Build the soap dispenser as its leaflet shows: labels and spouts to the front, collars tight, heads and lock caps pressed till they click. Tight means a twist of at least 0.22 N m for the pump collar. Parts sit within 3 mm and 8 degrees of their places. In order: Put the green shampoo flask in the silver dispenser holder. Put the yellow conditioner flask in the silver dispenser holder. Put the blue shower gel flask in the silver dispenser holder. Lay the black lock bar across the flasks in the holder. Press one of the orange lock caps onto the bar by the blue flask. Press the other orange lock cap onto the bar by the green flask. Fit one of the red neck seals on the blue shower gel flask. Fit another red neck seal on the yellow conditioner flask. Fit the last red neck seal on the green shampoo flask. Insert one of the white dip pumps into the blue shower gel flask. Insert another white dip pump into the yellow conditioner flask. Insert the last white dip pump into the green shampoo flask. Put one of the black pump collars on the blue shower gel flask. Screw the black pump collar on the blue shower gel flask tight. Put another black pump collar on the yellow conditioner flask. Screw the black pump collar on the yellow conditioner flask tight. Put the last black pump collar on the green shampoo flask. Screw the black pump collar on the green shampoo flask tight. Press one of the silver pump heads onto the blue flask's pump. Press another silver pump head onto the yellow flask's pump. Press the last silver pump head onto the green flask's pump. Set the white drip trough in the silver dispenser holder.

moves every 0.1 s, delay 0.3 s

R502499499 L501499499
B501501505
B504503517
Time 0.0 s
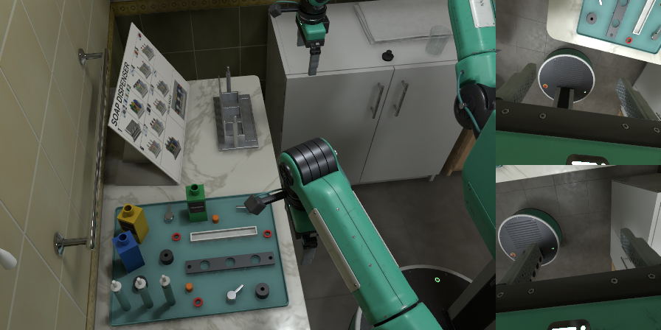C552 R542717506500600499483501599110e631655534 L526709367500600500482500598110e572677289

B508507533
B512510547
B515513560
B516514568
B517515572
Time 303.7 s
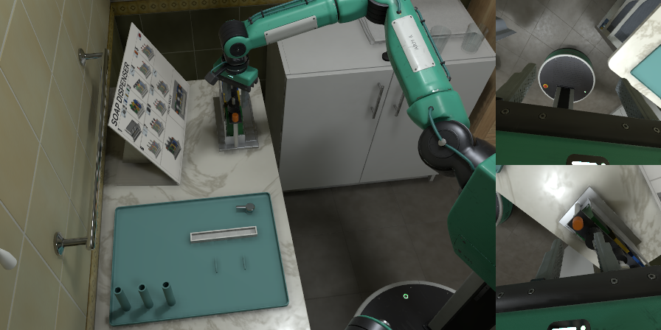C552 R495747491500600500409499542043e585671506 L537709295500600500444500583110e611676242

R506510473499471500500
R506511473500471500505
R505511473500471500500
R505511474500471500500
R506512473500471500497
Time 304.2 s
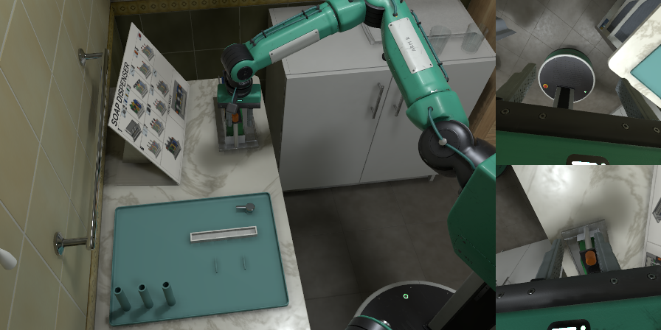C552 R497753476500600500401500490043e582674506 L537709295500600500444500583110e611676242

R506512473500471500500
R506513473500471500500
R506514473500471500500
R506514472500471500500
R506515472500471500500
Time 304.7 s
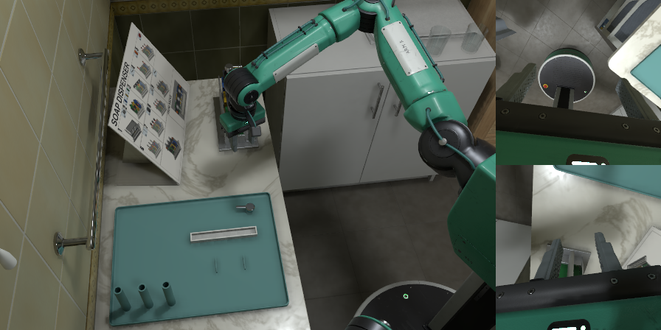C552 R499759462500600500419500441045e577678505 L537709295500600500444500583110e611676242

R506517471500471500500
R506519470500472500500
R506521468499472500500
R506523469499473500500
R506522475500478500500
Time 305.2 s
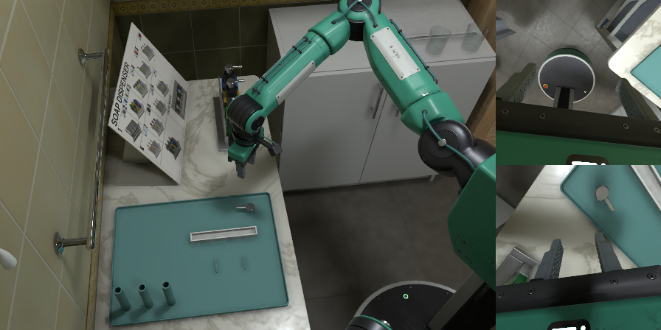C552 R501769448500600501460501408045e569684503 L537709295500600500444500583110e611676242

R505518484500485501500
R503510492500492501500
R502503497
hold
hold
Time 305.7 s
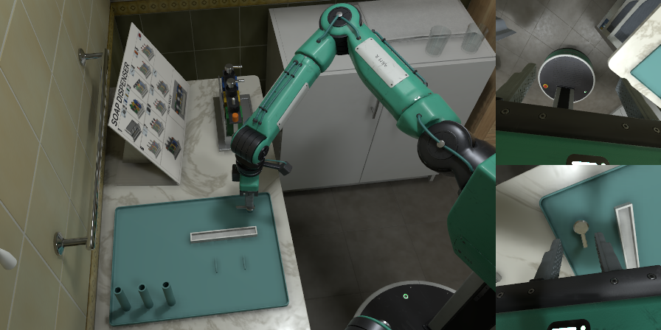C552 R503780435500600500498500400045e561690500 L537709295500600500444500583110e611676242

R502507500
R502516500
R502522500
R502522500
R502519500
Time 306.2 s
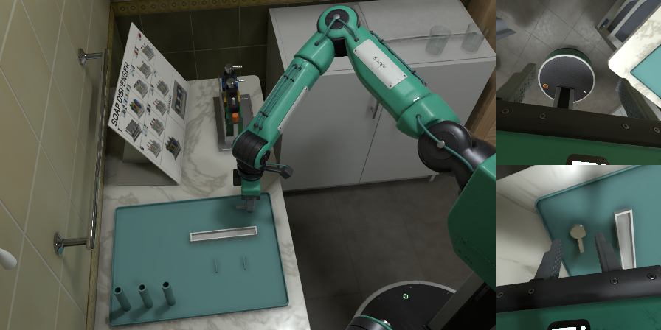C552 R503784435500600500499500400045e560691500 L538709295500600500443500582110e611676242

R502513500500500500500
R501506499
hold
R501499500
R501498500500500500470
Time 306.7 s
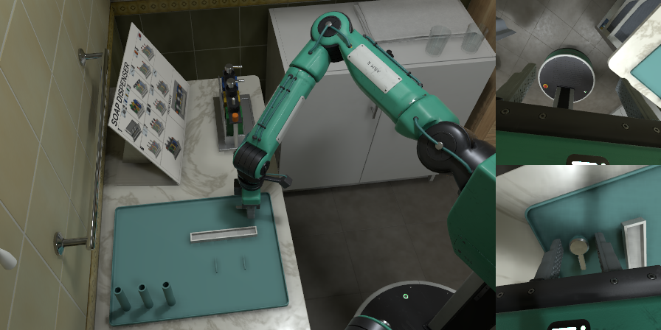C552 R504792435500600500499500400045e557694498 L537709295500600500444500583110e611676242

hold
R501499500
hold
hold
hold
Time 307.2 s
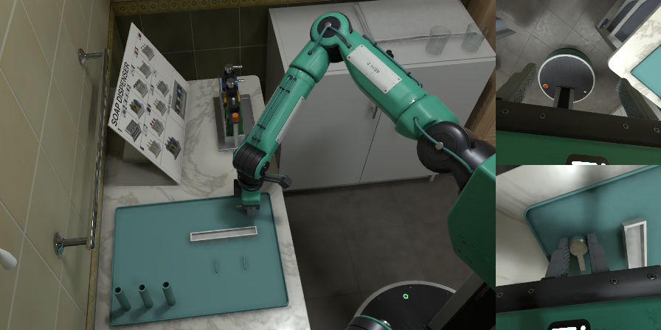C552 R503792435500600500499500400025e557694498 L537709295500600500443500583110e611676242

R501488502500504500500
R501477505500509500500
R499471512500517500500e513491507
R498472519500524500500
R497474522500528500500
R497478522500529500500
R497480521500529500500
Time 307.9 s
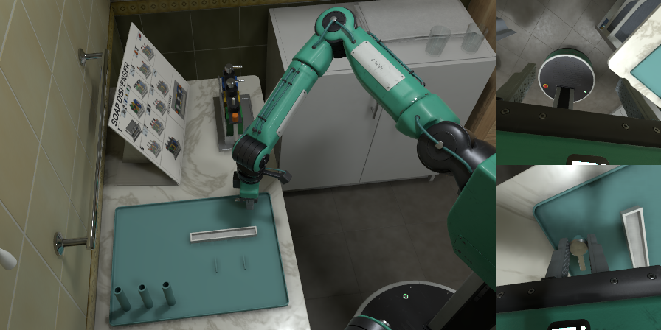C552 R503784439500600500481500402025e563690501 L537709295500600500444500583110e611676242

R497482521500529500500
R498483520500528500500
R498483520500528500500
R497484520500528500500
R497485519500529500500
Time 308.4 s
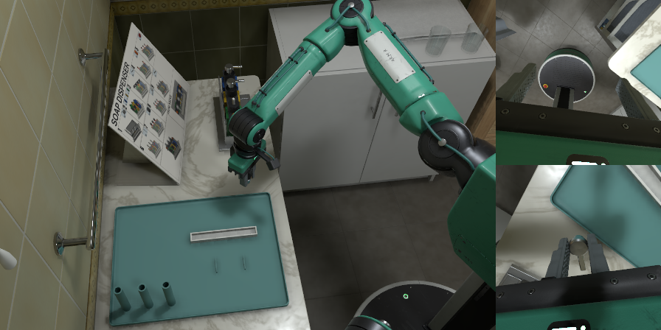C552 R501773450500600500434500425025e570683504 L537709295500600500443500583110e611676242

R498485519501528500500
R498485519501528500500
R498486519500528500500
R498486519500529500500
R498486519500529500500e507498502
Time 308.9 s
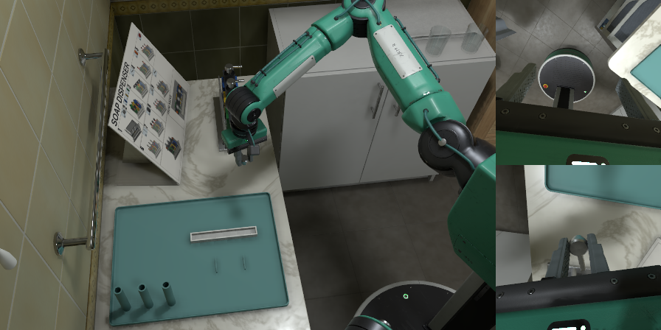C552 R499766460500600500406500466025e575678505 L537709295500600500444500583110e611676242

R498486519500528500500
R498487519500528500500
R498487519500528500500
R498486520500529501500
R498486520501528501500
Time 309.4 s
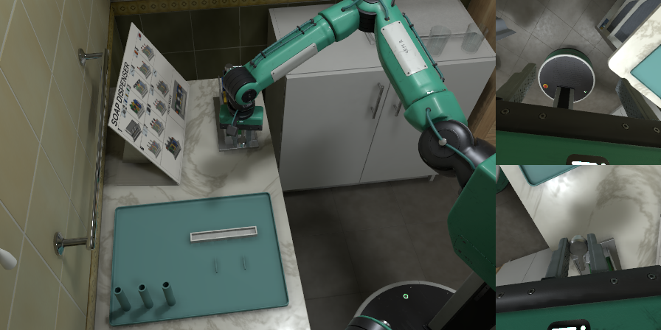C552 R497759470500600500402500518025e580676506 L537709295500600500443500583110e611676242

R497486520500528500500
R497487521500528500500
R497487523500528500500
R497486524500529500500
R497486524500529500500
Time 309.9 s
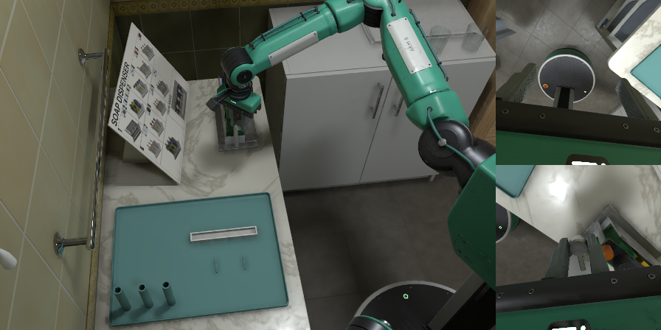C552 R496752481500600500423500564025e583672505 L537709295500600500444500583110e611676242

R497486526501528500500
R497488529501527500500
R496491530500526501500
R497498523500519501500
R499505513500512500500
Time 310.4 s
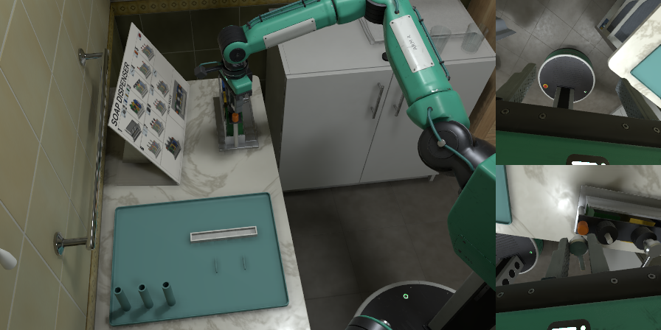C552 R493746494500600500465500594025e584669505 L537709295500600500444500583110e611676242

R501505504
hold
hold
hold
R501499500
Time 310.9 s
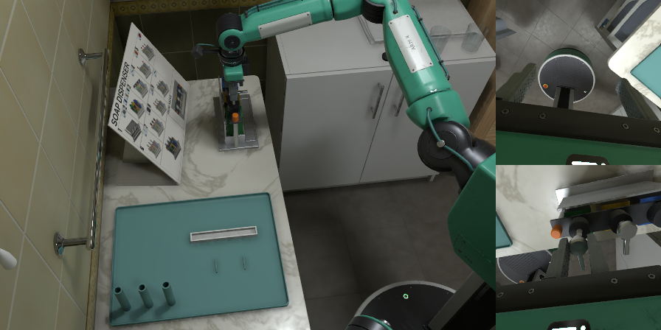C552 R492747502500600500489500599025e583669505 L537709295500600500444500583110e611676241

R501500500500501501500
R501500501500502501500
R502501501
R502503500
R501504499
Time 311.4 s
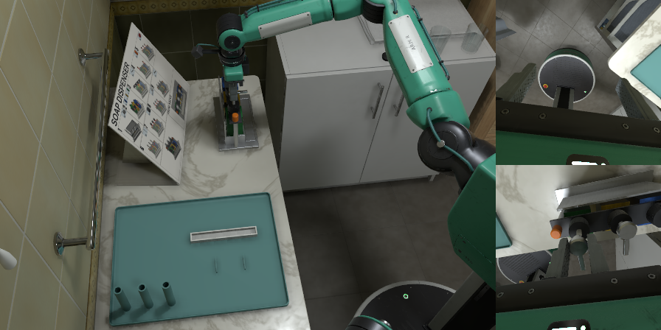C552 R492747502500600500490500600025e583669505 L537709295500600500444500583110e611676242

R501504499
R502504500
R502504500
R502504500
R502505499
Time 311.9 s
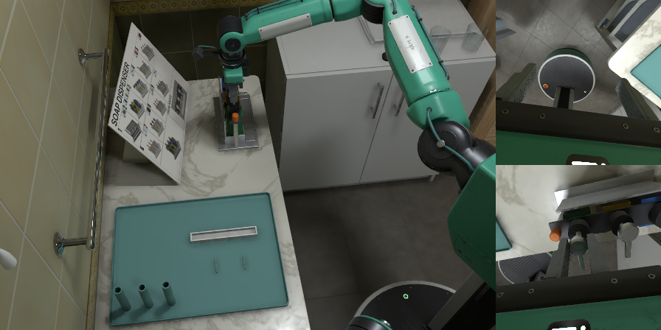C552 R492749502499600500491500600025e583670505 L537709295500600500444500583110e611676242

R501506499
R501507499
R502508500
R502509500
R502508499
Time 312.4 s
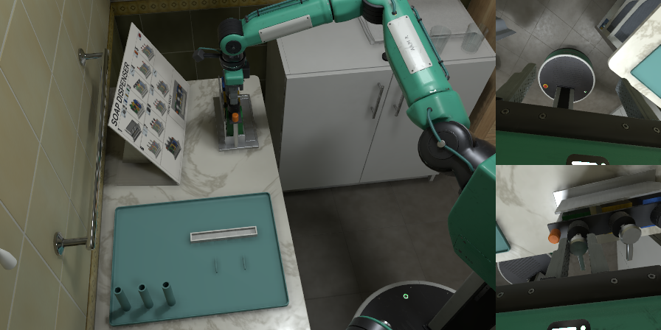C552 R492751502499600500491500600025e582670505 L538709295500600500443500583110e611676242

R502510499
hold
hold
hold
R502505499
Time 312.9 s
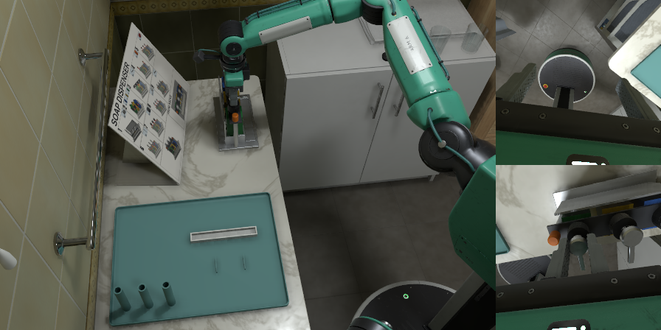C552 R492752502498600500491500600025e582671505 L538709295500600500443500583110e610676242

R502500499500500499514
R502499500500500499512
hold
hold
R503496498
R501489499500499500500
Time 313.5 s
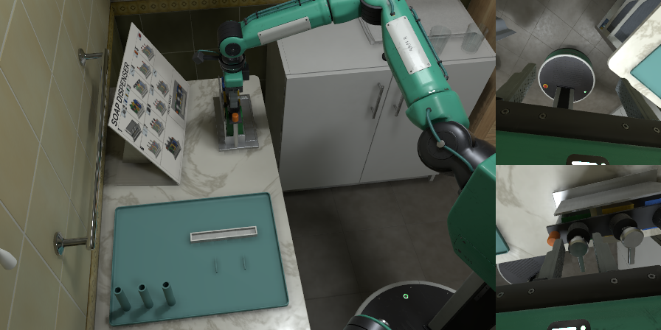C552 R492752503500600500491500600037e582671505 L537709295500600500444500583110e611676242

R500481497500498499497
R496481483500494498507
R492488466501489496495
R488497453502483494500
R487504448502479492495
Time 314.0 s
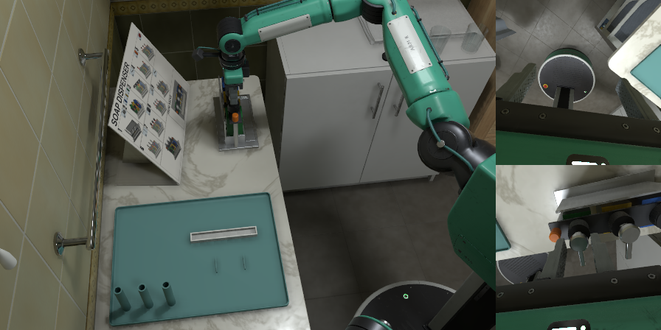C552 R492747501501600500489500599034e582670505 L537709295500600500444500583110e611676242

R487508447503477491500
R487510449504476491495
R487511449505474492500
R486512450506473492496
R486512452507473493500
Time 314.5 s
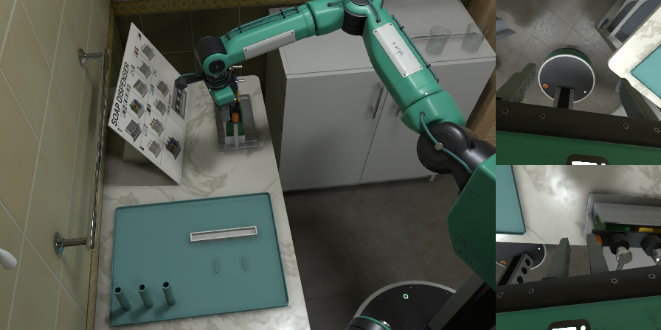C552 R485748477513599506456500590019e564682500 L537709295500600500443500583110e611676242

R487513455508474494500
R488512460508477495500
R490511465507480496500e471533470
R491511468506481497500e473512472
R489513464508479497500e472505469
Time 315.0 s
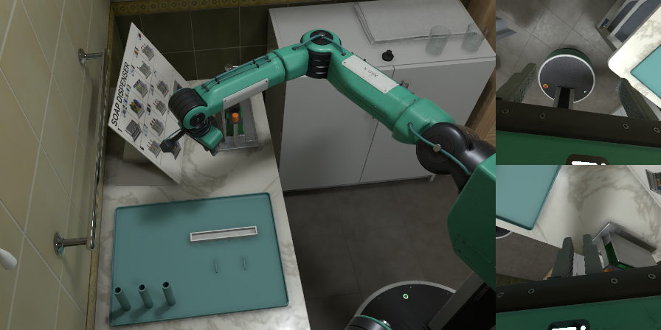C552 R477755452519595525420500560015e543710488 L537709295500600500444500583110e611676242

R486518457509476497500e470511462
R484522453510475498500e471514459
R484525454509476499500e475518459
R485528459508478500500e480519462
R488530465507481500500
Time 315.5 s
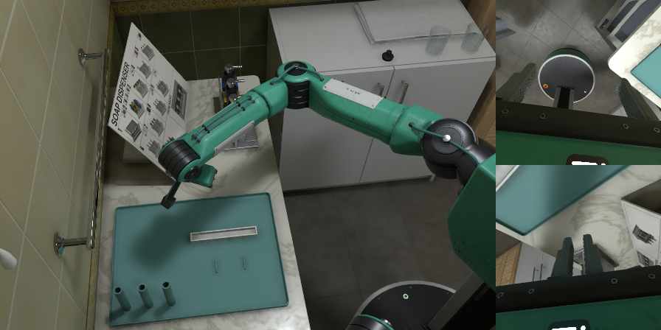C552 R470763432511589544403500525015e529716471 L538708295500600500444500583110e611676241

R492528476505486500500
R496523487503491501500
R499513495
hold
R502499500500500500500
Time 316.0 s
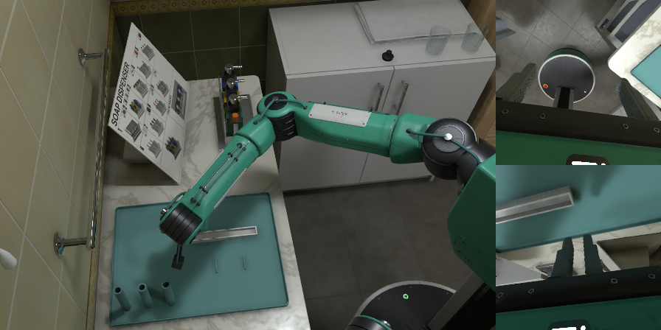C552 R463778415496582557400501492015e523724457 L537709295500600500444500583110e611676242

R502498500
R502500500
R503506499
R505513499
R505518499
R504520499
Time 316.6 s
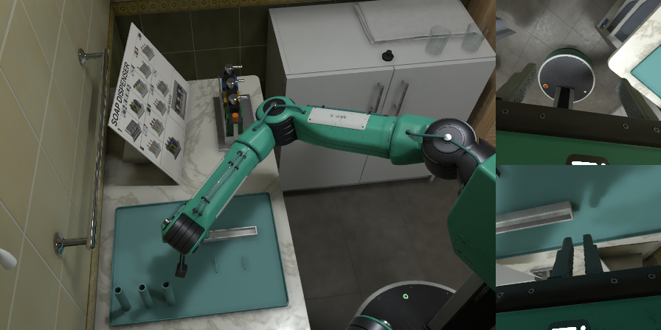C552 R463781414494582557401500490015e523725456 L537709295500600500443500583110e611676242

R502517499
R501512499
hold
hold
hold
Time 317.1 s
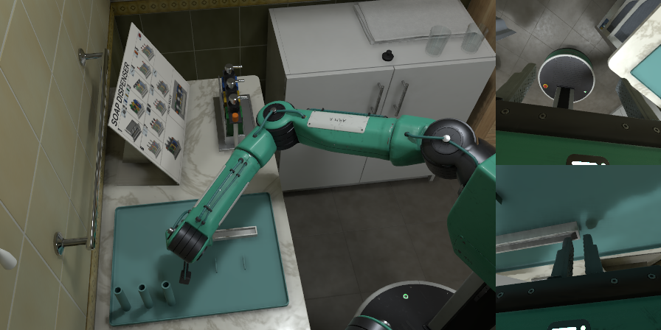C552 R464790414494582557401500490015e523729455 L537709295500600500443500583110e611676242

R501499500500500500486
hold
R502499500
hold
hold
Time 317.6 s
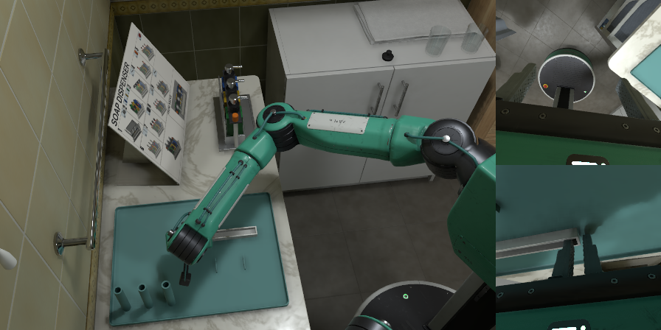C552 R464791414494582557401500490003e523729455 L537709295500600500444500583110e611676242

hold
R503490501500499500500
R506481504500497500500
R518478515500492500500
R530482526500486500500
R537487535500481500500
R537490538500479500500
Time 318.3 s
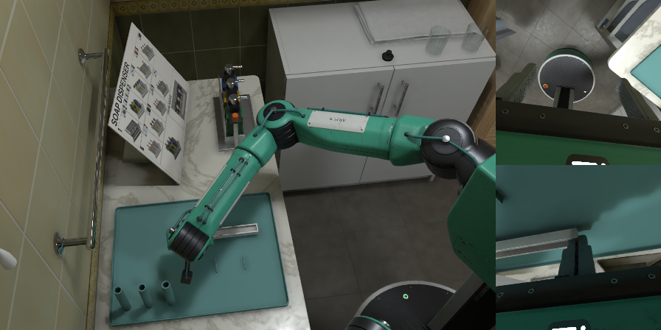C552 R465787415492582557401500487002e525726461 L537709295500600500444500583110e611676242

R535493540500477499500
R533495541500475499500
R532496542500474499500
R531497543500473500500
R528497543500472500500e553448533
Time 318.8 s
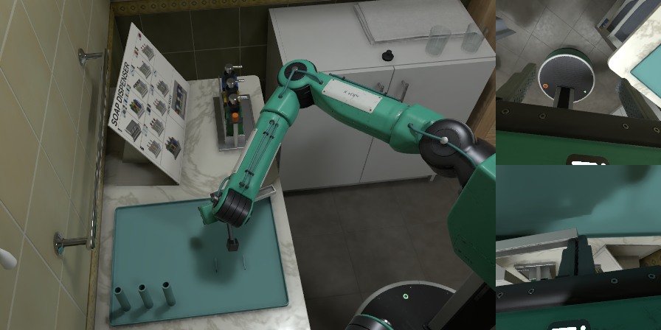C552 R483782434472582550412500452002e543709488 L537709295500600500444500583110e611676242

R526498544500472500500
R524498545500472499500
R522499546500472499500
R520500548499473500500e548455505
R518501548499474500500e540465501
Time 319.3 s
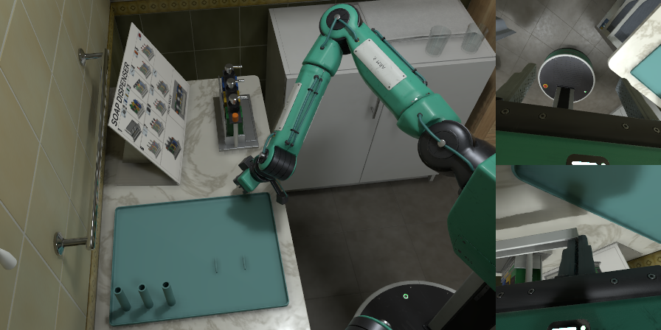C552 R497781457451581531446500416002e571681504 L538709295500600500443500582110e611676242

R514502549499476500500
R511503550500478500500
R506505548500481500500
R501507542500484500500
R497509527500490499500
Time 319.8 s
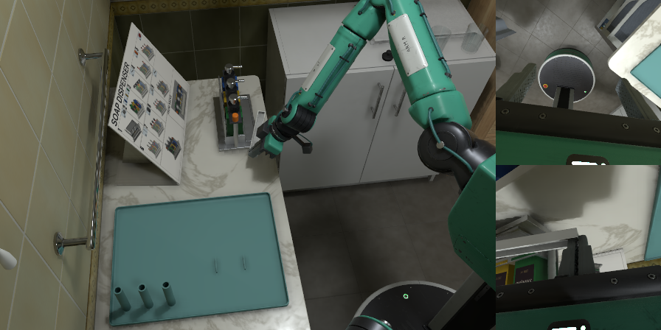C552 R505782482442582506490500401002e591664505 L538708295500600500443500582110e611676242

R495509513500495500500
R497505504500498500500
hold
R501498499
hold
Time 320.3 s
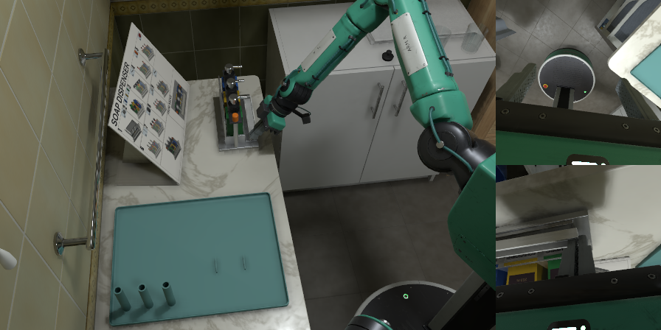C552 R504786498443582494511499401002e591666505 L537709295500600500444500583110e611676242

hold
hold
hold
hold
hold
R500499501501500501500
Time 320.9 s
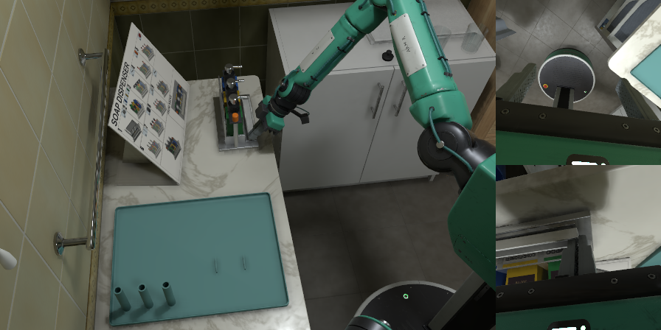C552 R504786498443582493511499401002e590666505 L537709295500600500444500583110e611676242

R498499503501500502500
R497500504501500503500
R499502503
R501503501
R501503500
R501503500
R501504500
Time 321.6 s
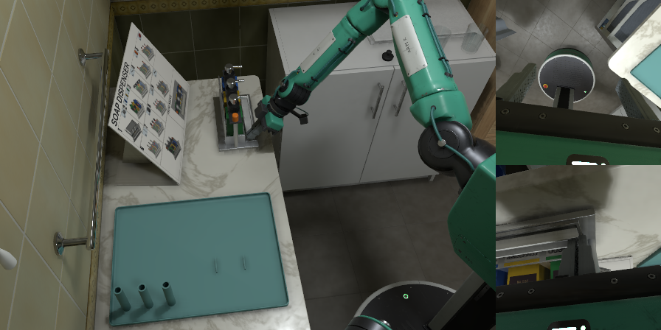C552 R502787499441580494511501401002e592669507 L537709295500600500444500583110e611676242

R501504500
R501499500
hold
hold
hold
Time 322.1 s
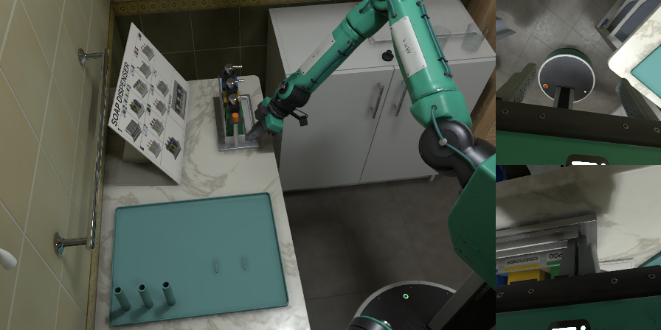C552 R503789499441580495511501401002e592671507 L538709295500600500443500583110e611676242

hold
hold
R501499499500500500515
R501499499500499500509
R502498500
R506491501
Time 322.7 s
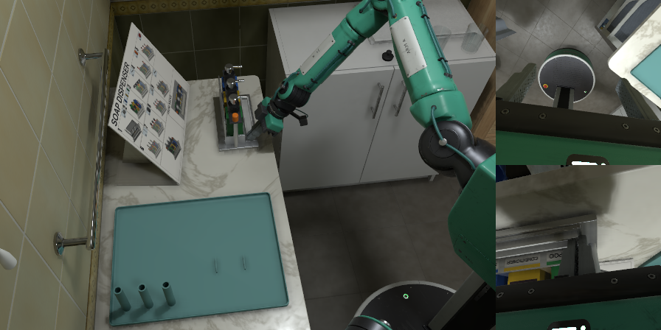C552 R503789499441581494511501401017e592670507 L537709295500600500444500583110e611676242

R511482501500500500522
R516472501
R521464501500501500540
R523460502500501500534
R523460502500500500540
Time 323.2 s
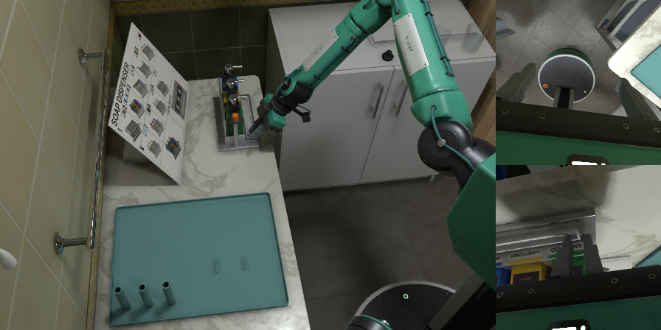C552 R506782500441581494512501401033e595664505 L537709295500600500444500583110e611676242

R522461502500499500532
R522463502500500500522
R518468502
R514476501
R508487501
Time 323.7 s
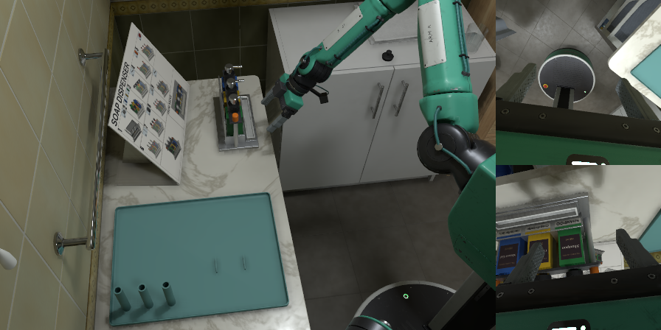C552 R517762501441581495511502401110e608645497 L537709295500600500443500583110e611676242

R504495500
hold
R501499500
hold
hold
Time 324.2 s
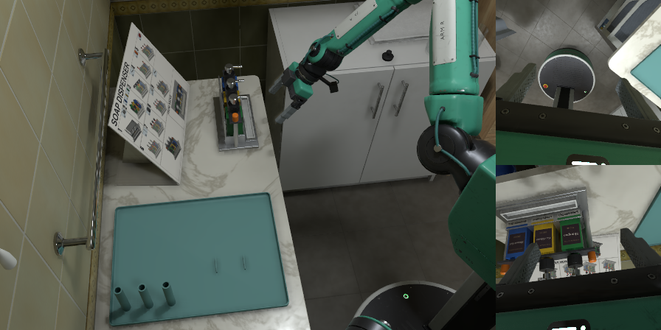C552 R521756501441581495511501401110e612640493 L537709295500600500443500582110e610676242

hold
hold
hold
hold
hold
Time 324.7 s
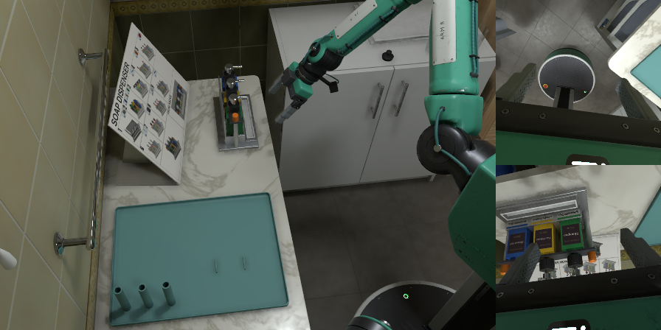C552 R521756501441581495511501401110e612640493 L537709295500600500444500583110e611676242

hold
hold
hold
hold
hold
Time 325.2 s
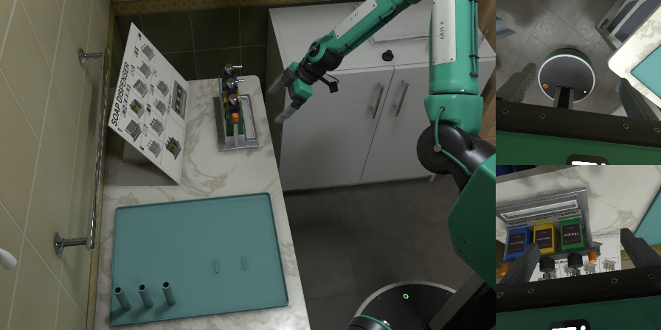C552 R521756501441581495511501401110e612640493 L537709295500600500443500583110e611676242

done
